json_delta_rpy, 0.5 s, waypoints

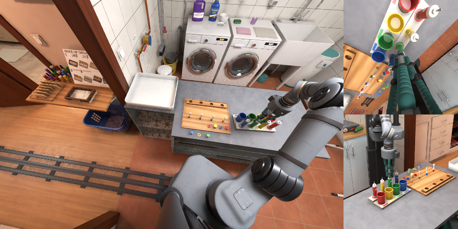R 636 -83 143, 0 0 -100, 27 -96 0, 21. Base. Camera -6 207 839, 41 29 -87, 57 -82 0

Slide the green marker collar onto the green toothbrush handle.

{"arm": {"rotation": {"roll": 0.1, "pitch": 0.0, "yaw": 0.0}, "grip": 0.28}, "base": {"forward": 0.0, "left": -0.1, "turn_left": 0.0}}
